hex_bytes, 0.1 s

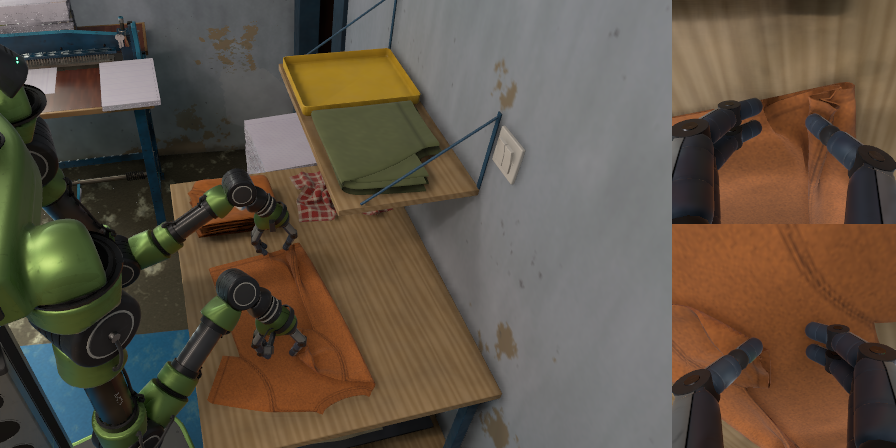R -59 1175 784, 6 100 3, -100 6 5, 40, tips 0 -29 146, 12 28 147, -12 28 147. L -96 1179 1116, 6 100 2, 99 -6 13, 40, tips 0 29 146, 12 -28 146, -12 -28 146. Base. Camera 2057, 4 70 72, 100 -6 0

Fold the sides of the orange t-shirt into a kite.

8248407F27EF7FF822AE38008008008008008008008008007ED7D07F181D7FA7E4AD5800800800800800800800800800800800800
